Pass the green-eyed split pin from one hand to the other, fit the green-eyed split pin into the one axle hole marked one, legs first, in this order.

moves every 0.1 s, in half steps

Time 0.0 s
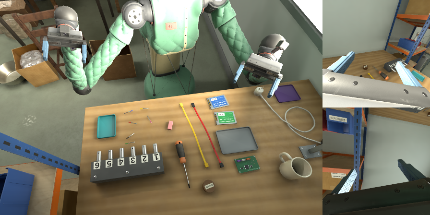C560 R412611363520507402591535521110e365726422 L573625340447507415415502553110e645727437

R502496504 L502498502
R502492502 L502492504
R502482502e504490502 L502480504e496486500
R502466504e506476502 L500466504e496472502
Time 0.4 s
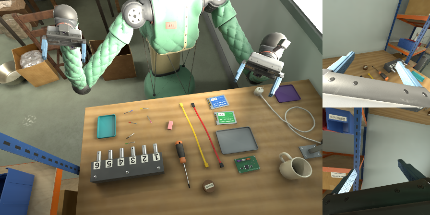C560 R412609363520507402591535521110e365724422 L573622340447507416415502553110e645725436

R500452504e504462502 L500454504e498460500
R500446504e496454498 L502446504e498454494
R502448502e496454498 L502448502e498456494
R502452502e500460500 L502454502e496460498
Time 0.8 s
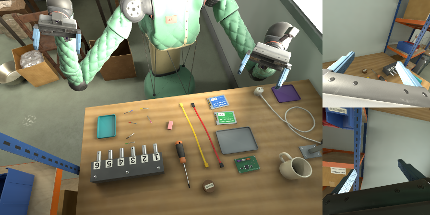C560 R412598363520507402591535521110e364714421 L573611340447507416415502553110e645715435

R502456504e504464502 L502458502e496462500
R502454504e504464502 L502456502e498460500
R502454504e504464502 L502454504e498460500
R502456504e504464502 L502456504e496462500
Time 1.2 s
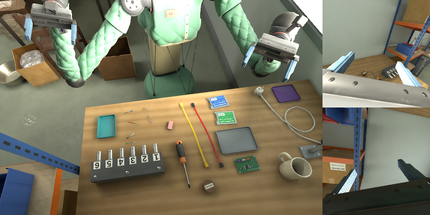C560 R412589363520507402591535521110e364704421 L573602340447507416415502553110e645706436

R502458504e506468502 L502458502e496464502
R502470502e512480507 L502470502e496472508
R502482502e510494506 Le498486506
hold
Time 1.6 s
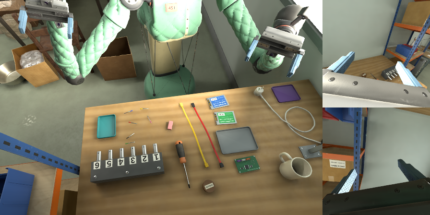C560 R412584364520507402591535521110e366699422 L573598340447507416415502553110e645699437

hold
L500494502
hold
R502496504500500500460
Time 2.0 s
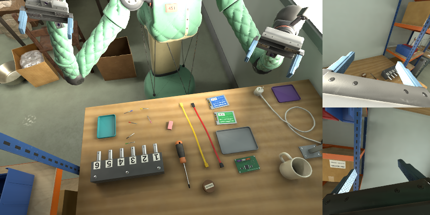C560 R412584363520507402591535521110e365699422 L573597340447507416415502553110e645699437

R506506498502496502460
R512522491506492506460
R521544481511486511500
R529562471517480515460
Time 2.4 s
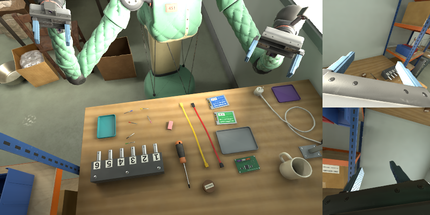C560 R415591360527515405587539531070e366701424 L573597340447507416415502553110e645699437

R536578466521476519460 L502496504
R538586462523474521460
R538590462525472521460e497516526
R536590462525472521477e495508520
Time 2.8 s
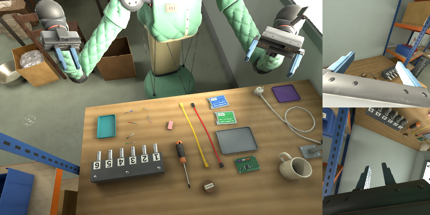C560 R423611350541536417572544555025e365706430 L573597340447507416415502553110e645699437

R538588462525472521500e489498515
R538590462525472523500e483490511
R534588464523472521500
R534588464523472521500
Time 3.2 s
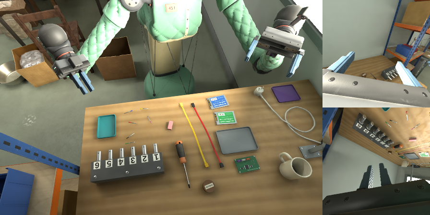C560 R431633341550558436550542576018e362704433 L573597340447507416415502553110e645699437

R534586466523474521500
R532586466525474521500e487470481
R532588464525472521500e493470472
R532588464523472521500e498468466
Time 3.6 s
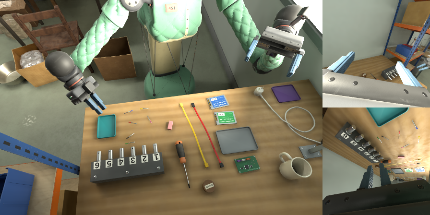C560 R438653332550576459526532591018e359698431 L573597340447507415415502553110e645699437

R530584465523472521500e502468460
R532582466523472521500e488444457
R530584463523474521500e494442452
R526582465523474521500e505448444
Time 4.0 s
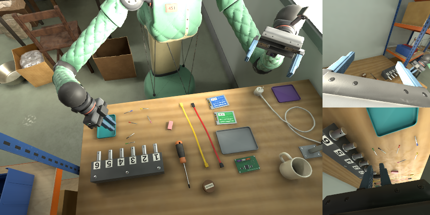C560 R445673324542589485501516599018e357687422 L573597340447507415415502553110e645699437

R526576467521474519500e521464439
R524570469519478519500e527468441
R519552477515482515500e526476451
R511532487510488508500e520484465
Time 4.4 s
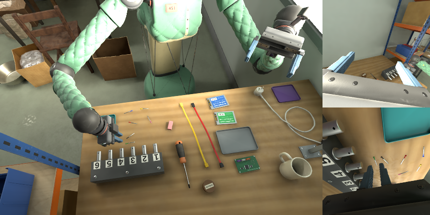C560 R449688317532595504484501599018e360679411 L573597340447507416415502553110e645699437

R506516494504494504500e513492477
R502502500500498502500
hold
R502496502
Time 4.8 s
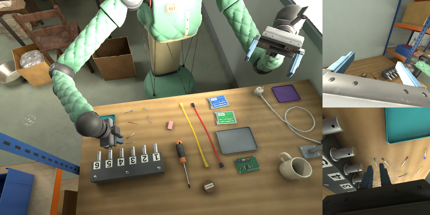C560 R450689317530595505482500598018e361677409 L573597340447507415415502553110e645699437

hold
hold
R500494502
R500492504
hold
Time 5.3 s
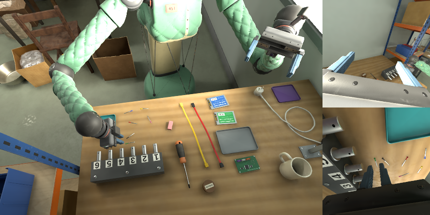C560 R450689317530595505482500598018e361677409 L573597340447507416415502553110e645699436

hold
hold
R510504502
R520514503
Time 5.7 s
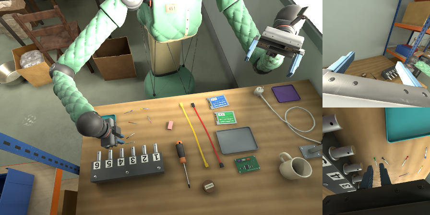C560 R451690317530595505482500598018e361677409 L573597340447507416415502553110e645699436

R532526506
R538534506500498500500
R536534506
R528526503
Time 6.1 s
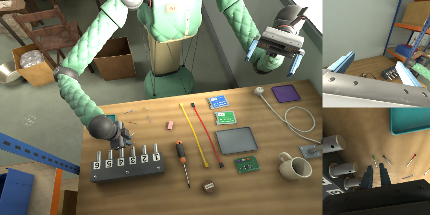C560 R458698317530595506481500598018e364682408 L573597340447507416415502553110e645699436

R518520503
R510516504
R504510504
R504504502
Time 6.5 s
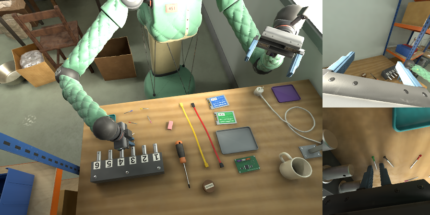C560 R460701318530595506481500598018e365683408 L573597340447507416415502553110e645699436

R502502502
hold
hold
R504502502500500500482
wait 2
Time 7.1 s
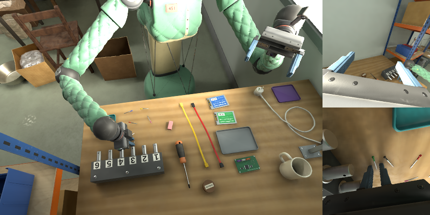C560 R460701318530595506481500598009e366683408 L573597340447507416415502553110e645699436

hold
R502502502
hold
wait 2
R502494504498498502500 L486500499506504498460
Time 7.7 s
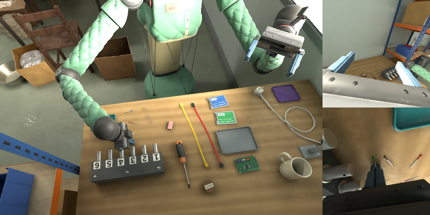C560 R460701318530595506481500598002e366683408 L573597340447507416415502553110e645699436

R504484506496492502500 L466504498512508495460
R503470510490484503500 L442510495520512493460
R505462518484474507500 L422516494527516489460
R507462524480460509500 L410522494531518488460
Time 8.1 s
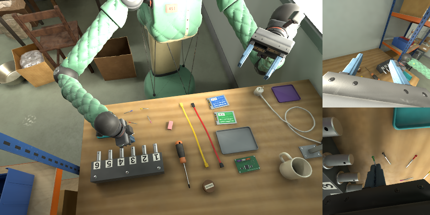C560 R461696320526596502469507595002e364681407 L560600338440523423421498561069e643692429

R509468528475450511500 L408528493535520486460
R510470531469446514500e494486500 L406534491537522486470e453456442
R514470533467442514500 L404538493535522486500e443464445
R514474533469440514500 L410542496533520488500e444470453
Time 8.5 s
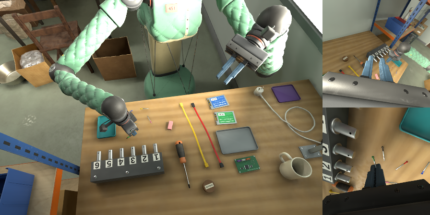C560 R463690326518598489433520571002e361676408 L539609336433548442430488571017e634682416

R514472533467440514500 L414544496533518488500e444470455
R516472533467440514500 L414550496533520488500e438476457
R514470533467440512500 L414552496533520488500e436482463
R516472533467440512500 L418556496531518488500e434486467
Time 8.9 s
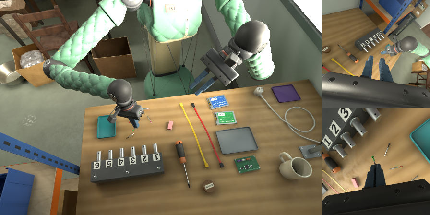C560 R466685332516595473407524527002e355670411 L519620334432566467440476576017e621676407

R516472533467442514500 L422556496529518487500e433490471
R518470533467440514500 L424560496529518489500
R520468533467440514500 L424562496529516489500
R518472533469444512500 L428566496529516489500
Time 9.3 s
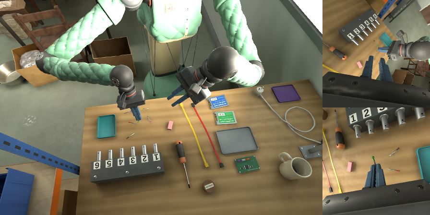C560 R470679339522588458403513478002e349663416 L502634332436576492447464577017e607674402

R517476529471450511500 L430566499527516489500e443482477
R513480523480462509500 L432566499527516489500e453472478
R509486516488474505500 L438564499525514489500e449474479
R507490510492486504500 L444564505525514489500e455472482
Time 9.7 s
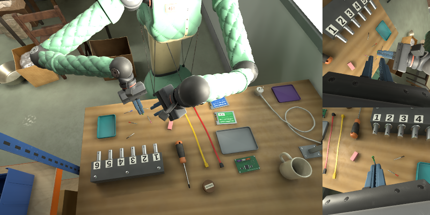C560 R473675344530582452414501449002e344658420 L486650331443581516453452574017e596670397

L453558514524514491500e461474484
R502496502 L469548520522514493500e473478489
L479542527518512493500e480482491
L489528525514508495500e486482491
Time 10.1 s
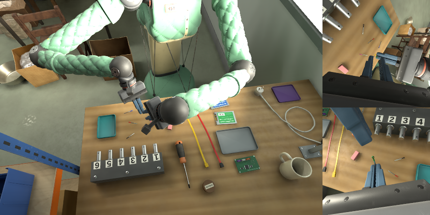C560 R473675344530582451415500447002e344658421 L478662335451580536457442570017e592665395

L493518518510506497500e490484494
L500508510
hold
L502496502500500500500
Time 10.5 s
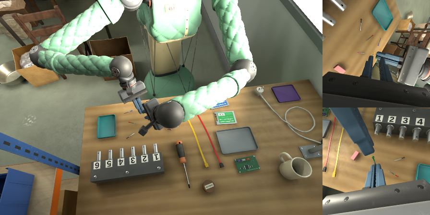C560 R473675344530582451415500447002e344658421 L477665337453578541458440568017e592663394

L500496502
hold
R500498504
L502494504
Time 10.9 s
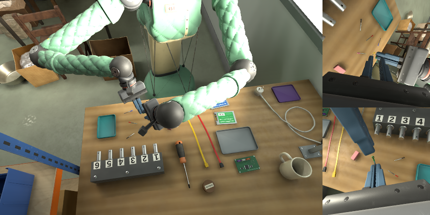C560 R473675344530582451415500447002e344658421 L477665337454578541458440568017e592663394

R502496502 L502494506
hold
L502496502
L502496502
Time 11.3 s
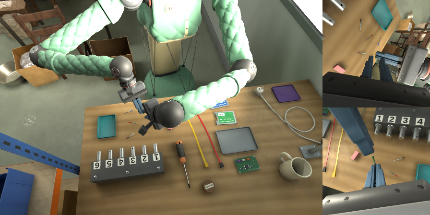C560 R473675344530582451415500447002e344658421 L477665338454578541458440568017e592663394

hold
L500498504
L500502508
L498508510
L495514512
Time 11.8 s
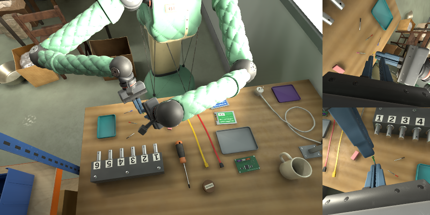C560 R473675344530582451415500447002e344658421 L477666338454579541458440568017e593664395

L495516514500500498500
L495514512
L498506508
L500500506
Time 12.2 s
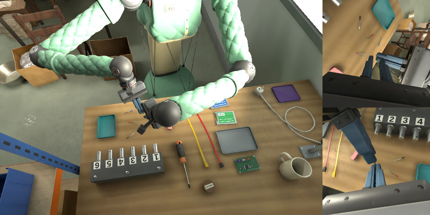C560 R473675344530582451415500447002e344658421 L476669340454579541458440568017e592666395

hold
hold
hold
L502496502500500500483
hold
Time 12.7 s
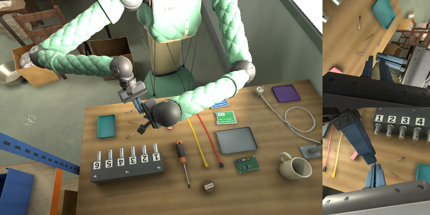C560 R473675344530582451415500447002e344658421 L476669340454579541457440568009e593666395

hold
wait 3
R502496502500500500528
hold
hold
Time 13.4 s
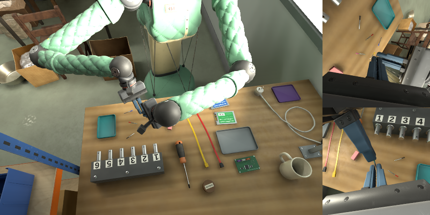C560 R473675344530582451415500447016e344658421 L476669340454579541457440568002e593666395

hold
hold
hold
R500492506
R495482512
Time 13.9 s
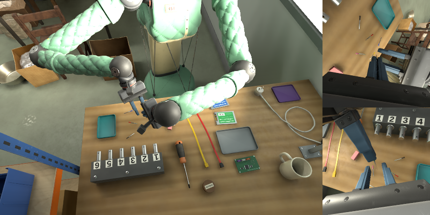C560 R473675345530582451415500447030e344658421 L476669340454579541457440568002e593666395

R489472521498494504500 L504496498496500500500
R484468535496482510500 L511498489490500496500
R484474543493468516500 L519502473481500489500
R486490547491452526500 L528506453471498481500
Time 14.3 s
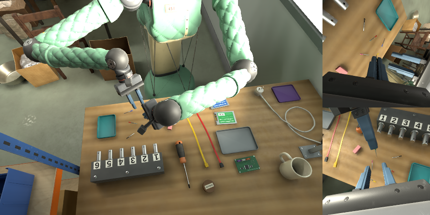C560 R469669351531582453423492436030e339649425 L478670337458584535455447572002e594663394

R488502543491448528500 L533506444465498476500
R490504534493458522500 L537506434459498474500
R495502520495474514500 L539506434459498476500
R500500510498488506500 L537506440463500478500
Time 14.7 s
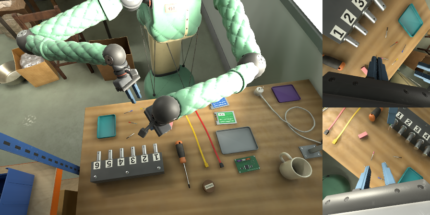C560 R467671358531585457448477417030e336643430 L485672323474596509447478582002e598651392

L533508448467500480500
L524512461477498485500e494488498
L515514475484498491500
L509514486492500496500
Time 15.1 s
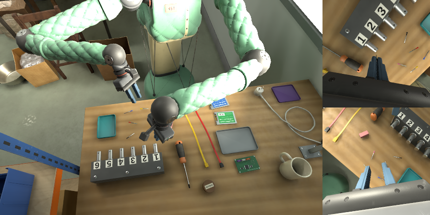C560 R467671358531585457450477417030e336642430 L490675313485598491446499584002e599646391

L506506494496500498500
hold
L502498502
hold
hold
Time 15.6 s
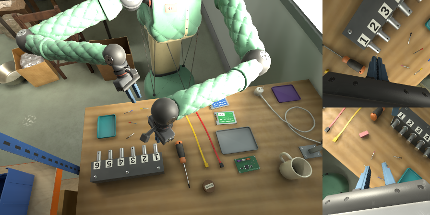C560 R467671358531585458450477417030e336642430 L491677312486598489446501584002e599646392

L498498502
L494498500
L490500498
L488500495
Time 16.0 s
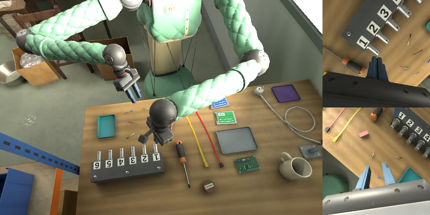C560 R467671358531585458450477417030e336642430 L489677311486598490446501584002e598646391

L490500498
L494498500
L498496500
L500496502
